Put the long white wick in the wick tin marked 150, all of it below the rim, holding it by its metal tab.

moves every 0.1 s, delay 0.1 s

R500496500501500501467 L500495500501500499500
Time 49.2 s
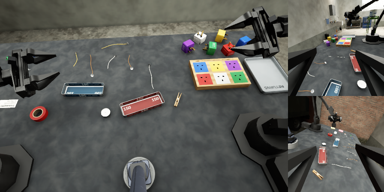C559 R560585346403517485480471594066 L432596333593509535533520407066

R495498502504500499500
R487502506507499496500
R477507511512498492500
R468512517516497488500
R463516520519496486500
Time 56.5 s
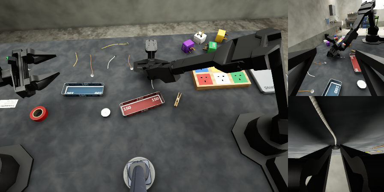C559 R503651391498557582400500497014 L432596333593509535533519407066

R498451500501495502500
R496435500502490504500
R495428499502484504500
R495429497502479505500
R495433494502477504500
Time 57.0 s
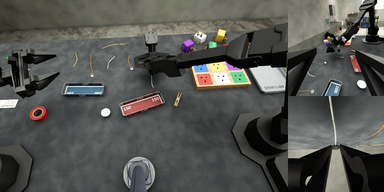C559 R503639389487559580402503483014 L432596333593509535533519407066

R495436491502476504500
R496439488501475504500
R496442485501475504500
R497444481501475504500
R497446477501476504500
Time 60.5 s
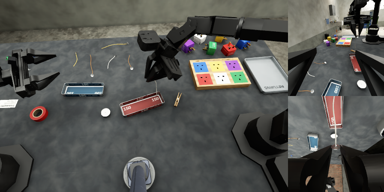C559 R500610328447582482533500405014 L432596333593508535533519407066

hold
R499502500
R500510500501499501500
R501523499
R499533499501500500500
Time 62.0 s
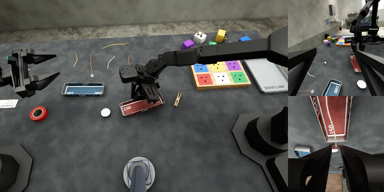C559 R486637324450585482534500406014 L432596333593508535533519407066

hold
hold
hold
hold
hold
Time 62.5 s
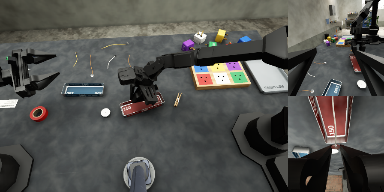C559 R485638324450585482534500406014 L432596333593508535533519407066

hold
R490500500
R485507499
R482518498
R481524497
R484525498
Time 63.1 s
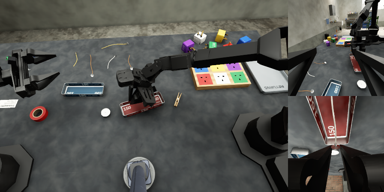C559 R483642324450585482534500406014 L432596333593508535533519407066

R487522499
R489515500
R491509500
hold
hold
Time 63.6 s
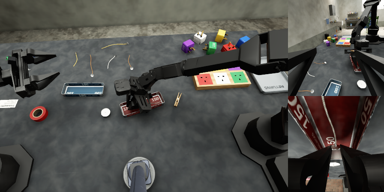C559 R480652323450585482534500406014 L432596333593508535533519407066

hold
hold
R494494501501500502510
R494494501501500502507
hold
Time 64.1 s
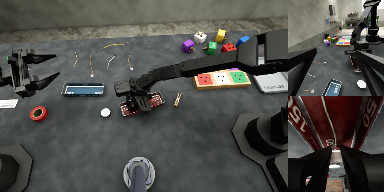C559 R480653323450585482534500406021 L432596333593508535533519407066

hold
R494492501
R495485500501500503500
R496475500
R499460499500501505500
R503444498500503507500
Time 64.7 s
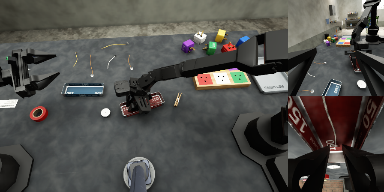C559 R481653323451585482533499406021 L432596333593508535533519407066

R509427497499505511500
R518423496499507513500
R529425494498509516500
R538430492498512518532
R546439491498513520500
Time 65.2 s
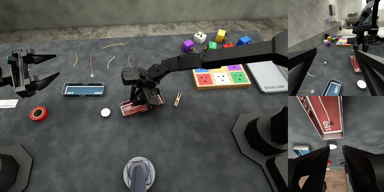C559 R488632320440578484525499403024 L432596333593508535533519407066

R551449490499514520500
R549459491499513519500
R543468492500512516500
R529477495500509512500
R517483498
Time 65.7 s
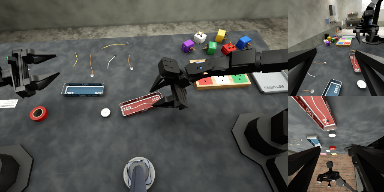C559 R506620316424565492511501401053 L432596333593508535533519407066

hold
hold
hold
hold
hold
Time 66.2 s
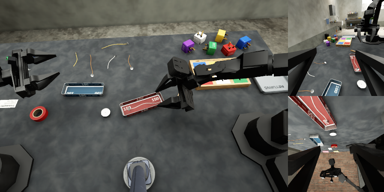C559 R507620316423563493509500400053 L432596333593508535533519407066

hold
hold
hold
hold
hold
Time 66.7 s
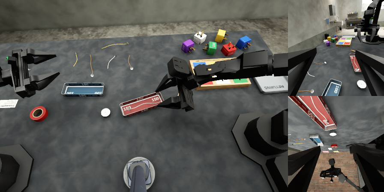C559 R507620316423563493509500400053 L432596333593508535533519407066

done
